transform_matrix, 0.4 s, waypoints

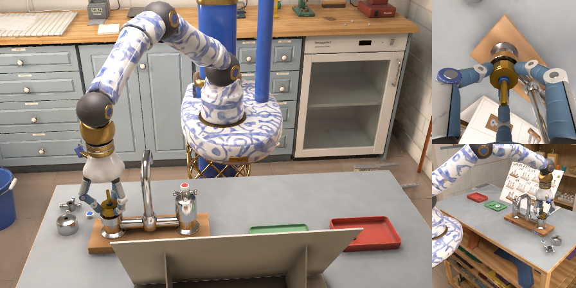R 542 -305 945, 1 0 -100, -27 96 0, 34, tips 0 -25 145, 22 12 145, -22 13 145. Base. Camera 1412 -103 1616, -86 5 -51, 7 100 -1
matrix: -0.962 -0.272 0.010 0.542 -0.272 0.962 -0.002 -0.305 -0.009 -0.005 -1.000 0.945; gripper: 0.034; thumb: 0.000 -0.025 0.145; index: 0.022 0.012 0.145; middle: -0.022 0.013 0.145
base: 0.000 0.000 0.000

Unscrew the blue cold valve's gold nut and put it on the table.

matrix: -0.562 -0.827 0.006 0.541 -0.827 0.562 0.001 -0.306 -0.004 -0.005 -1.000 0.945; gripper: 0.020; thumb: 0.000 -0.019 0.142; index: 0.013 0.007 0.141; middle: -0.013 0.008 0.141
